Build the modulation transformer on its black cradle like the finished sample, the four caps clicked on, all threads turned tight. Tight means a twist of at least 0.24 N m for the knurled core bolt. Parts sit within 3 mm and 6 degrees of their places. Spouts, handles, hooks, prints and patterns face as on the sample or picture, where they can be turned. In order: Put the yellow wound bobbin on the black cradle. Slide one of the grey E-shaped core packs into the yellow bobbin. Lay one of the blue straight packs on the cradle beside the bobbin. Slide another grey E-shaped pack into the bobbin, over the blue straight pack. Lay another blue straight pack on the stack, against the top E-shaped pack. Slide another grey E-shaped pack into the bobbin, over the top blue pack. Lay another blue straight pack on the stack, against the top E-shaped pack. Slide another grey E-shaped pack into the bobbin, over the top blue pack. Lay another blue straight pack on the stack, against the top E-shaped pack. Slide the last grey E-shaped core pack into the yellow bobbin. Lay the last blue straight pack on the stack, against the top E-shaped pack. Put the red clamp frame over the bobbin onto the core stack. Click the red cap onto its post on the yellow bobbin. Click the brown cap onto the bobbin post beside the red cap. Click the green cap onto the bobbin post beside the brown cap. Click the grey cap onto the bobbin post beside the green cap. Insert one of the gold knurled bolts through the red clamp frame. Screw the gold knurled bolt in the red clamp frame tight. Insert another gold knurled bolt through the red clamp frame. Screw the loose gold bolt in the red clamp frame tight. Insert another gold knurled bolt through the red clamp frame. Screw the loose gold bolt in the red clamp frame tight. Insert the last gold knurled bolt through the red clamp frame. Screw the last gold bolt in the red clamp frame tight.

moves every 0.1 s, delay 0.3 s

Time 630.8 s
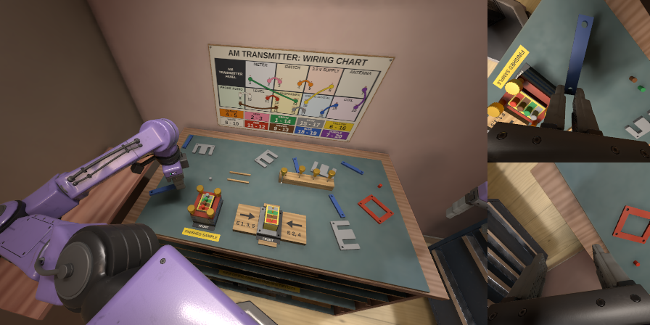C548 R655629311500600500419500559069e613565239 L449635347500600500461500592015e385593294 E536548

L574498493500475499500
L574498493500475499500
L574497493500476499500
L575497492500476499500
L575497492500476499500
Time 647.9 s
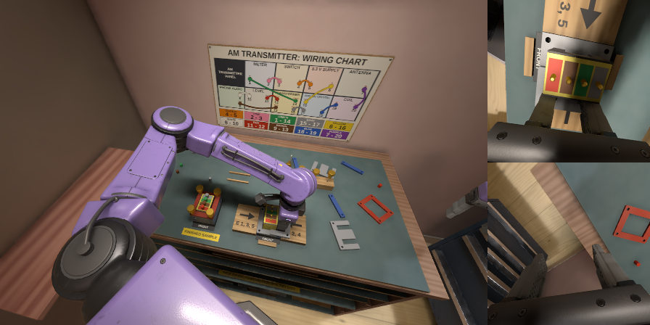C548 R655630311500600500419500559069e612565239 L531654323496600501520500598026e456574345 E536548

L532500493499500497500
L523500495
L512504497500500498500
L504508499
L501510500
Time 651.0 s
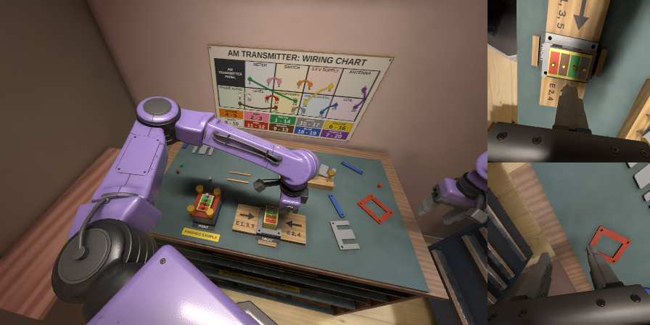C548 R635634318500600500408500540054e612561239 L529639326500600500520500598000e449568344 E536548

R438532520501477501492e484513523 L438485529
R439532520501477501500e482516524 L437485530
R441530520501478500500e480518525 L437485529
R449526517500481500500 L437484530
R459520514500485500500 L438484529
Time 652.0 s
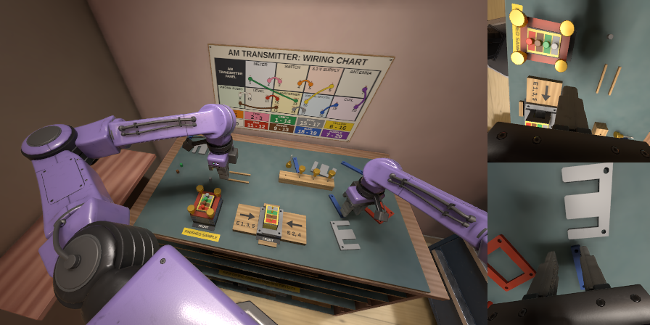C548 R591657332500600500401500484035e600572255 L482625349501600500520500598000e401574323 E536548

L467492516
L480496509
hold
R500500500
hold
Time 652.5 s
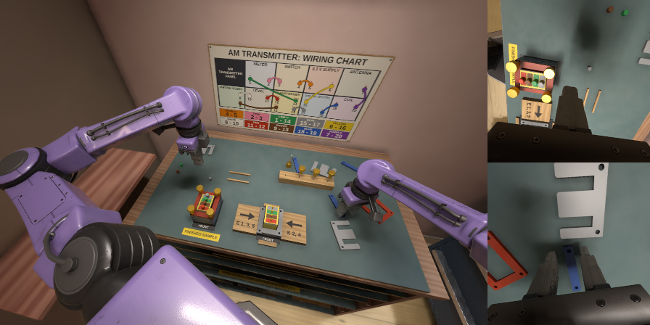C548 R589658333500600501402500482035e599572255 L463620358501600500520500598000e392579313 E536548

R500500500
hold
R500503500
R500507499
R500512499
R499515499499500500500
R499515499
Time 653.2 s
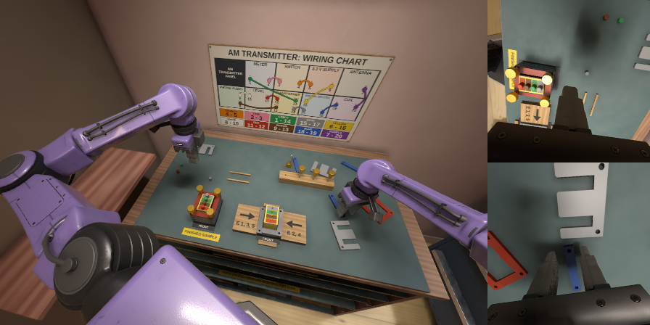C548 R589658333500600501402500482035e599572255 L459619359500600500520500598000e392579311 E536548

R499511500
R500507500
hold
hold
hold
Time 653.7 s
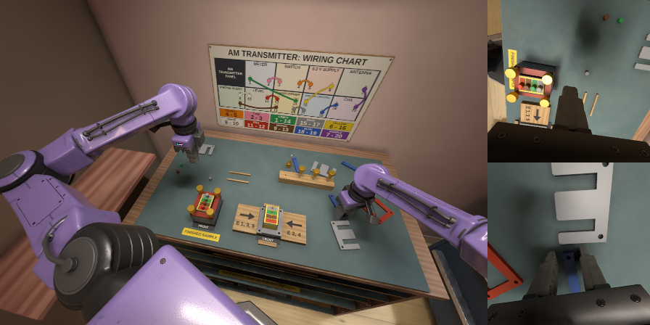C548 R589663333500600500402500482035e598575256 L459619359500600500520500598000e392579311 E536548

R500500500500500500466
hold
hold
hold
hold
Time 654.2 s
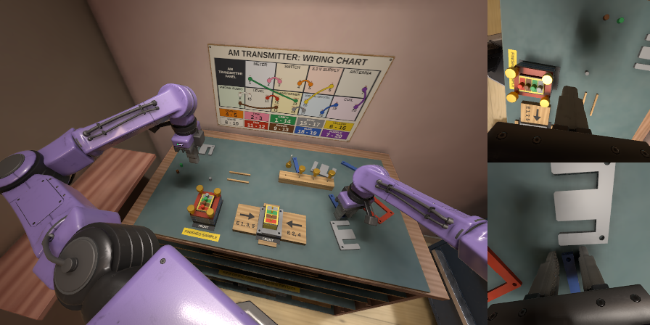C548 R589664333500600500402500482017e598575257 L459619359500600500520500598000e392579312 E536548

hold
R498492499
R494484497
R481475494500502500500e505481494
R466470490500504500500e503475495
R450470486500506500500e499472497
R441472484500508500500
R436475482500509501500
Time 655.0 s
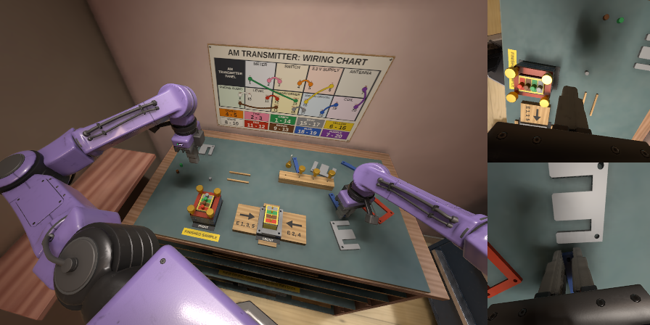C548 R587660332500600500402500482015e598572256 L459619359500600500520500598000e391579311 E536548

R435476482500510501500
R435477481500510501500e481471506
R434477481500510500500e478474507
R434477481500509500500
R434477481500509500500
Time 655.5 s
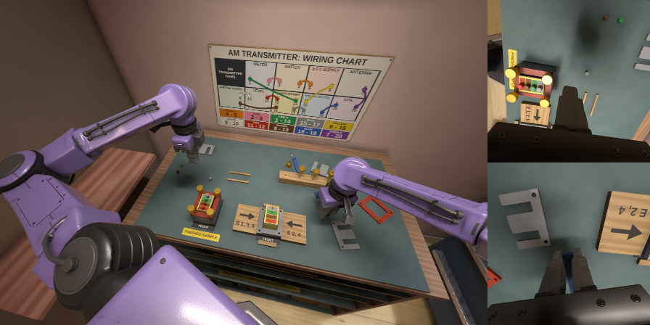C548 R567650327500600500400500491015e596560256 L459620359500600500520500598000e392579312 E536548

R434477481500509501500
R434478481500510501500e466477508
R434480481499510501500e464481508
R436486481499509500500e462486509
R442503484500507500500e463496512
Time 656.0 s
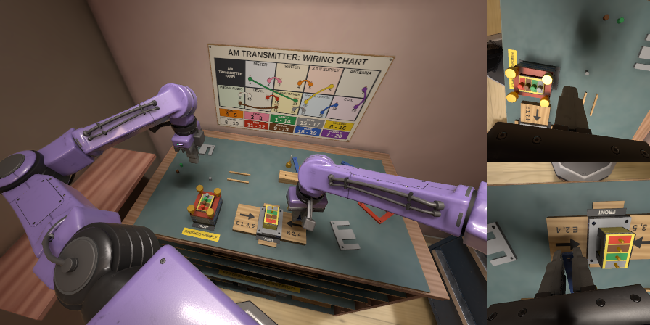C548 R541641320500600500400500505015e585550259 L459619359500600500520500598000e392579312 E536548

R452522487500505500500
R468541491
R483549495e483525515
R494544498e494527512
R499534499e503527509
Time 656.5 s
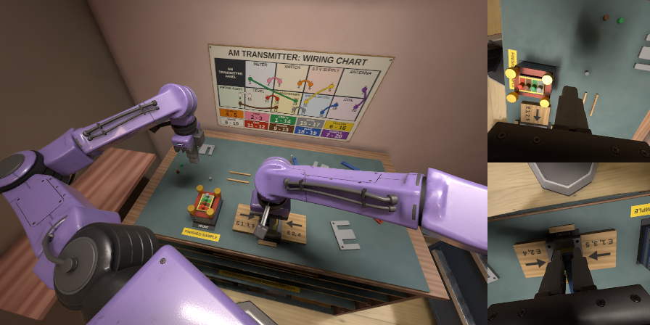C548 R514637312501600500402501517015e571545263 L459619360500600500520500598000e392579312 E536548

R500521499e505519505
R500512499
hold
hold
hold
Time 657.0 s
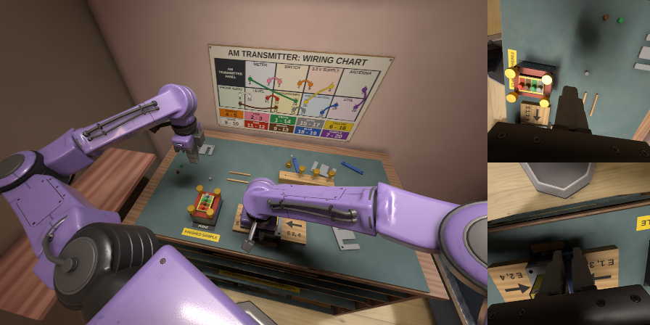C548 R510653311500600499402500519015e567555268 L459620359500600500520500598000e392580311 E536548

hold
R502503500
R504507499500501500500
R504509499
R504507499
R502504500
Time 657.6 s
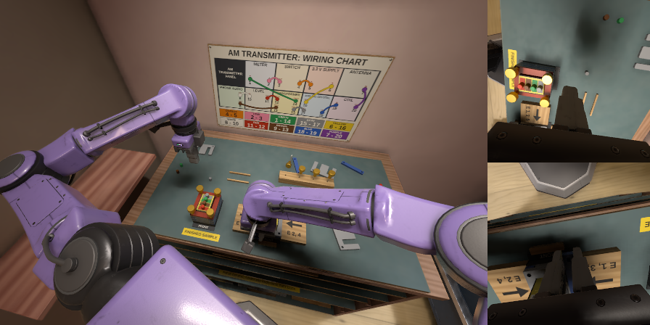C548 R510655311500600500402500519015e567556268 L459620359500600500520500598000e392580311 E536548

hold
hold
R500501500500500500510
R500501500500500500507
R500500499
